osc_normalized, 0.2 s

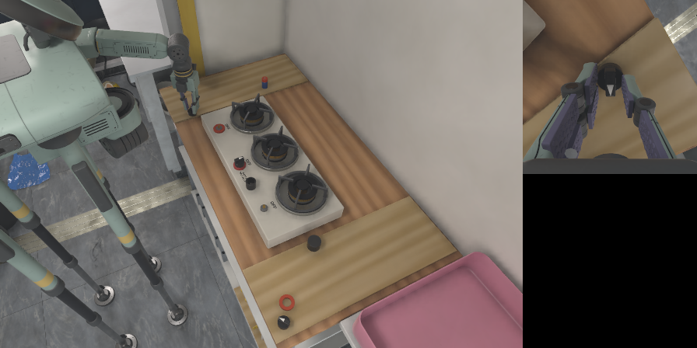R 514 197 846, 0 0 -100, -66 76 0, 26. Base. Camera 145 -810 1763, 34 51 -79, 82 -57 -1

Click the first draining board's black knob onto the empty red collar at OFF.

[0.001, 0.001, -0.021, 0.000, 0.000, 0.000, 0.57, 0.000, 0.000, 0.000]
